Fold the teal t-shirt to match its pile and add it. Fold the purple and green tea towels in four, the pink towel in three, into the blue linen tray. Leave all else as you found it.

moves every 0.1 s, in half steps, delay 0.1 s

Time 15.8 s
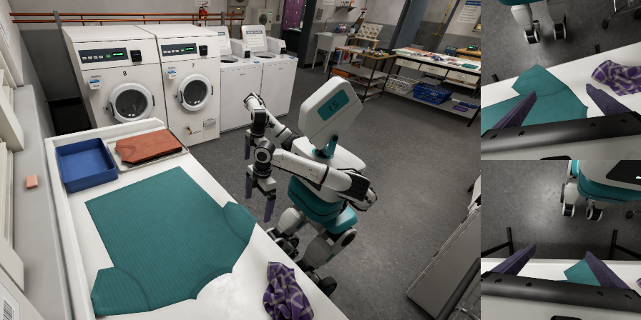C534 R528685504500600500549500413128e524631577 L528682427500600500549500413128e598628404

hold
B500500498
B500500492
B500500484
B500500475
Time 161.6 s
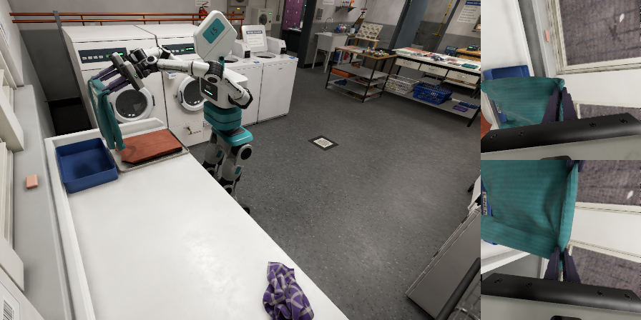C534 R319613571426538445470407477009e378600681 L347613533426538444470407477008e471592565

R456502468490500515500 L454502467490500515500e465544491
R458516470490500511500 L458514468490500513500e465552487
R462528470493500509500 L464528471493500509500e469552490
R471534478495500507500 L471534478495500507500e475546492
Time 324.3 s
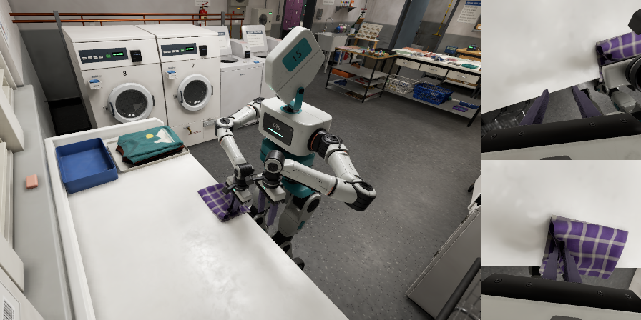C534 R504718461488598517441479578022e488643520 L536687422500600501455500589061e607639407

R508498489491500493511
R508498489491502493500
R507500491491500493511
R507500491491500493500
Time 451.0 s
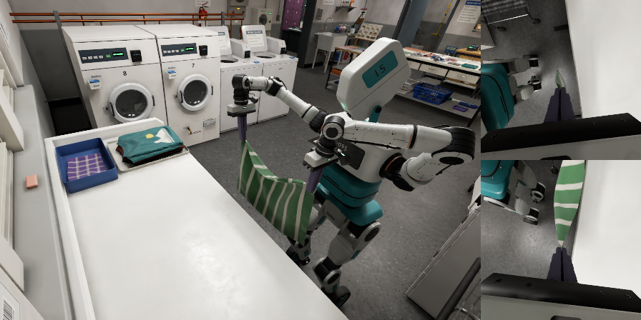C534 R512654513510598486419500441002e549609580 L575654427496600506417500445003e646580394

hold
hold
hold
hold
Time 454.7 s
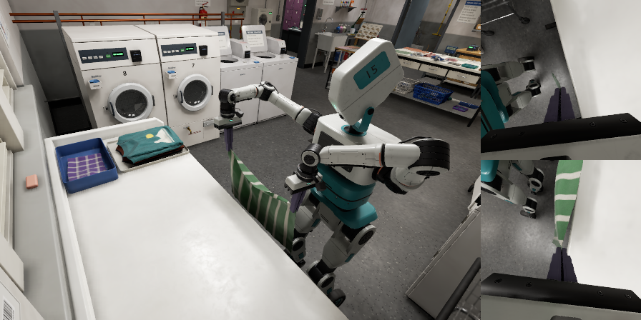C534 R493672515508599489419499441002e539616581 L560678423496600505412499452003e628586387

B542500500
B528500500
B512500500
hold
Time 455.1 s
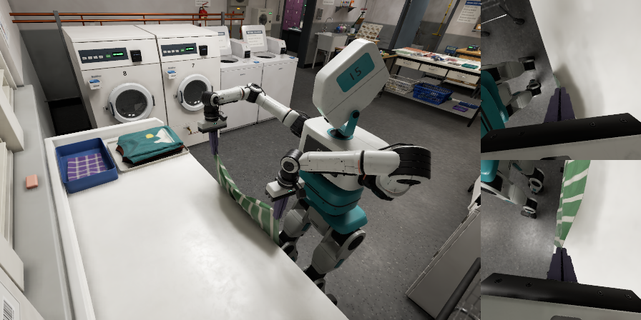C534 R478672507508599489419500441002e523616572 L545679415496600506412500452003e611586378

hold
hold
hold
hold
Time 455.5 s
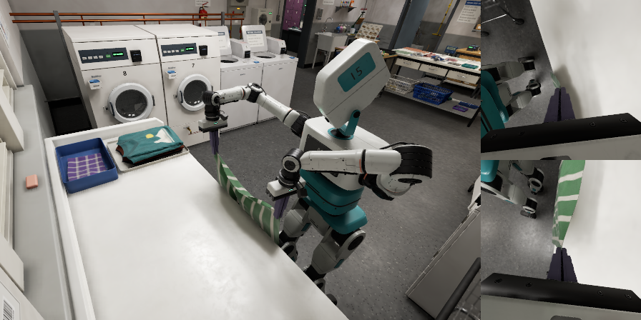C534 R479672508508599489419499441002e523616572 L546678416496600505412499452003e611586378

hold
hold
hold
hold
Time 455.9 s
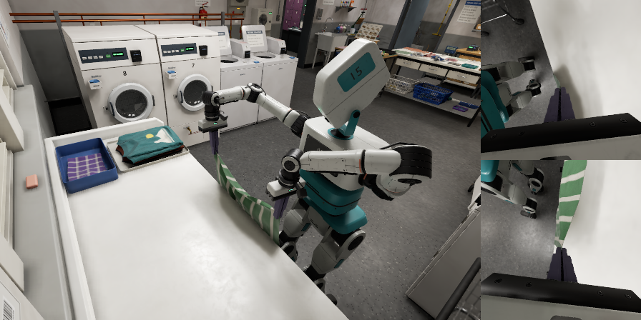C534 R479672508508599489419500441002e522616572 L546678416496600505412499452003e611586378

R494514499 L496512499
R488530496 L492526501
R479544493 L484542498
R471552490 L478550495
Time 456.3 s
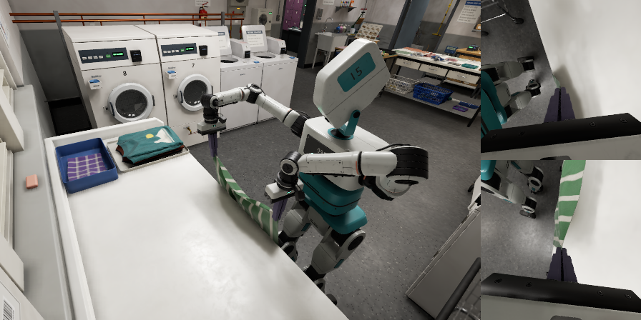C534 R477676507508599489419500441002e522617571 L545682416496600505412499452003e609587378

R468552485 L475548490
R466546483 L471542488
R463536479 L468534483500500502500
R459528474 L465528479
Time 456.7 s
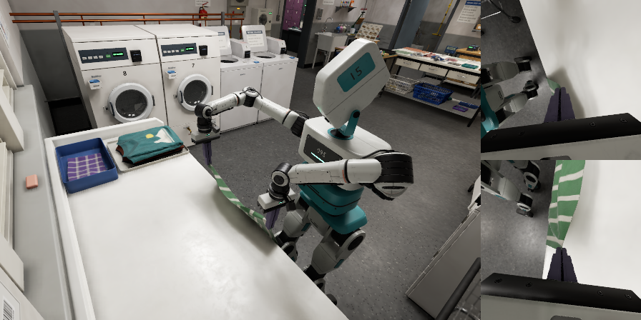C534 R470687504508599489419500441002e518620566 L539692414496600505412499453003e602592378

R456522470497500504500 L457522472499500504500
R452520467 L452520465497500504500
R451518463497500504500e480502443 L451518463497500504500
R449514461 L447514460e478542487
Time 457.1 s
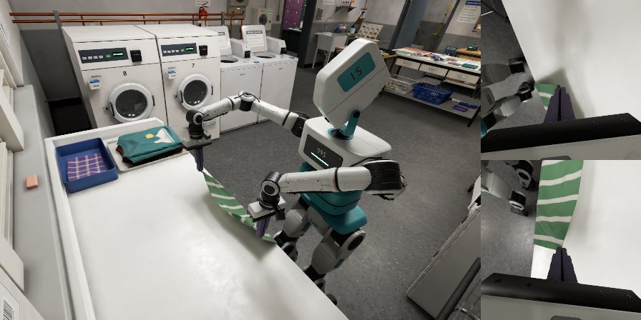C534 R462691498508599488419499441002e513622556 L531697408495600505412498453003e597597378

R449508461497500506500 L447508458497500504500e480540487
R449504461497500508500 L449504461495500507500e482528496
R448500465495500509500 L450500465493500509500e486522498
R450496465492500513500 L450498465492500511500e488522496
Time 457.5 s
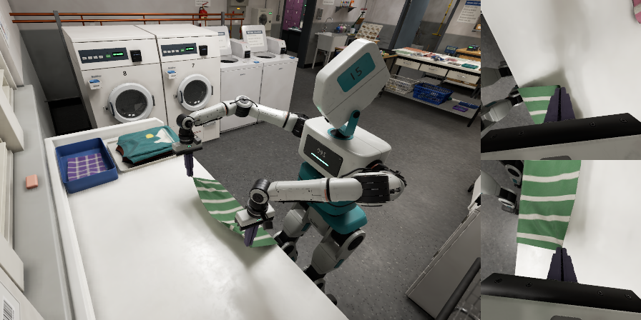C534 R449694489504599486419495441002e509623542 L519699399491600502412494453003e592605376

R450494465490502513500 L451494463492500513500e490516499
R450490465490502513500 L451490463490498513500
R450488465492502513500 L450486465490498513500
R450486465492500513500 L452486467490500513500
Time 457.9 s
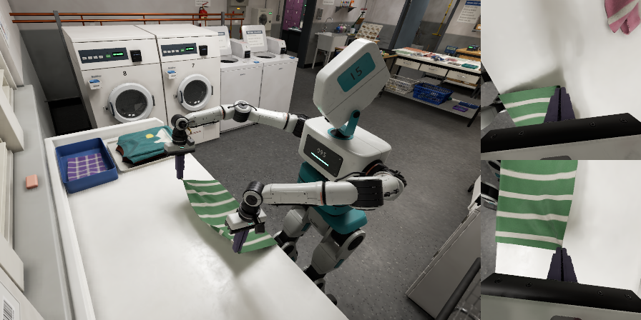C534 R439692481496598479420484443002e508626533 L508697391483599496413483453003e590609376

R460486470492500511500 L460486470492500511500
R471488480495500509500 L471488478495500507500
R483492490 L485492490
hold
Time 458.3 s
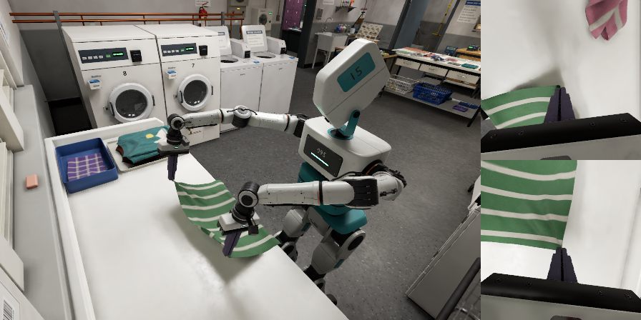C534 R431689475489596474421476444002e508628523 L500694385477597492415476454003e587610378

L500500500500498502500
hold
L502500500500500500500
hold
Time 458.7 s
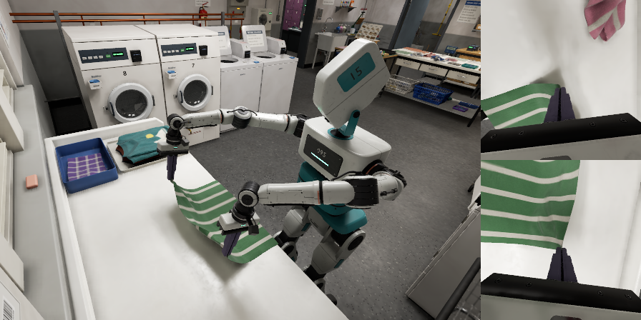C534 R431689475489596475421476444002e508629521 L500694385476597491415475454003e588610378

L500500500
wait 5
Le501510492
Le503528480
Le502542474
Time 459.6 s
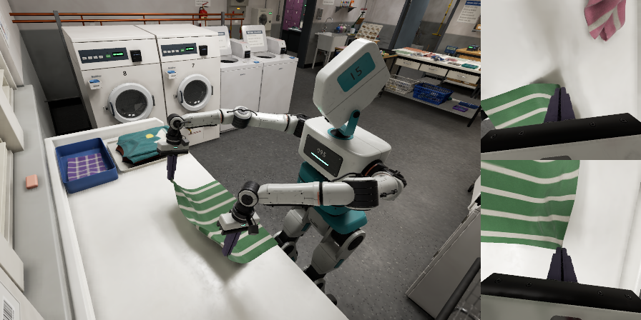C534 R431689475489596474421476444002e508629521 L500694385477597491415475454003e588610377

Le504546474
Le501548478
Le501550480
Le500548484
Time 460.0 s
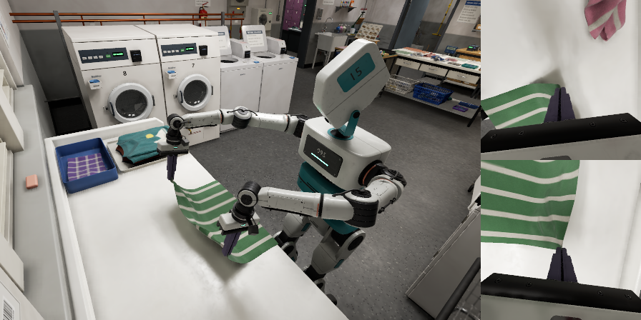C534 R431689475489596475421476444002e508629521 L500694385476597491415475454003e588620372

Le500548488
Le497552492
Le499554494
Le494554499
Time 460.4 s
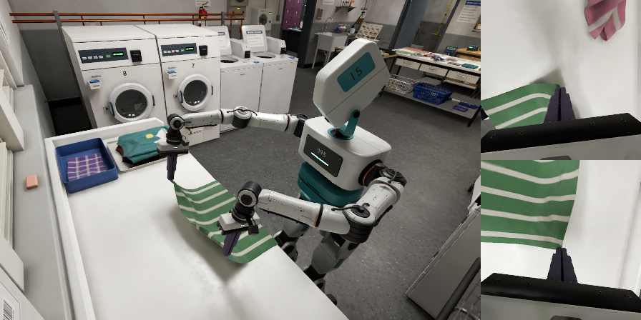C534 R431689475489596475421476444002e508628521 L500694385476597492415475454003e588631369

Le494550501
Re500502500 Le493550507
R505494505 L504496503
R512486512502502498500 L513488506500500498500
